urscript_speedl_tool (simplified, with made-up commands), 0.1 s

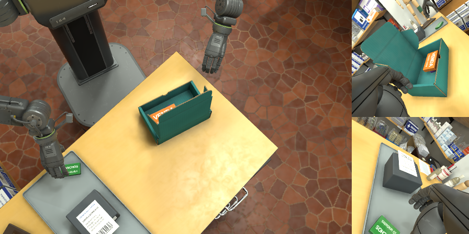R -345 1072 248, 1 100 0, 21 0 -98, 67, tips 12 -1 105, 18 79 105, 3 78 105, -10 80 102, -23 77 91. L 125 1054 601, -6 98 -16, 33 17 93, 57, tips 12 -5 104, 18 -74 105, 4 -74 105, -11 -75 102, -23 -76 91. Base. Camera 1184, 1 94 35, 100 -1 0

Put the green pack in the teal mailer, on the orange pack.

right: speedl(in_tool([-0.005, 0.001, 0.002, 0.00, 0.00, 0.00]), a=5)
right: rq_move(42)
right: set_thumb([0.000, 0.000, 0.000])
right: set_index([0.000, 0.000, 0.000])
right: set_middle([0.000, 0.000, 0.000])
right: set_ring([0.000, 0.000, 0.000])
right: set_little([0.000, 0.000, 0.000])
left: speedl(in_tool([0.000, 0.000, 0.000, 0.00, 0.00, 0.00]), a=5)
left: rq_move(74)
left: set_thumb([0.000, 0.000, 0.000])
left: set_index([0.000, 0.000, 0.000])
left: set_middle([0.000, 0.000, 0.000])
left: set_ring([0.000, 0.000, 0.000])
left: set_little([0.000, 0.000, 0.000])
set_base([0.000, 0.000, 0.00])
